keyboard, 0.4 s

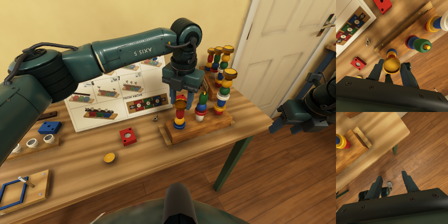R 343 361 296, 2 97 25, 100 -1 -5, 53. L 42 336 387, 1 100 0, 86 -1 -50, 45. Base. Camera 504, 0 70 72, 100 0 0

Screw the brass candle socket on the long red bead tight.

L> i1 e32 x6
